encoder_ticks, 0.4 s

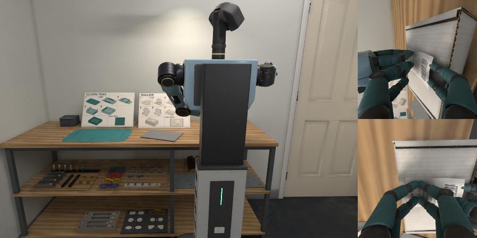R joints 95 31 -123 89 96 -60 -127, 495 -156 95, 0 0 -100, -100 -3 0, 0, tips 19 -5 130, 19 7 131, -19 8 131, -19 -4 130. L joints 43 -13 -95 80 -10 -95 95, 420 -150 113, 81 3 -58, -58 -2 -81, 40, tips 18 30 131, 19 -25 131, -19 -26 131, -19 29 131. Torso joints 790. Base. Camera -1015 218 514, 97 -3 -25, -3 -100 1
3130,2396,650,3056,3137,1364,607,0,19,-5,130,19,7,131,-19,8,131,-19,-4,130,2542,1904,973,2963,1935,962,3128,40,18,30,131,19,-25,131,-19,-26,131,-19,29,131,790,0,0,2048

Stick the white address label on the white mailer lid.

3118,2394,648,3044,3136,1374,600,0,19,-3,130,19,2,130,-19,5,130,-19,-4,130,2537,1903,970,2976,1936,949,3128,47,18,35,131,19,-26,131,-19,-26,132,-19,34,131,789,0,0,2048
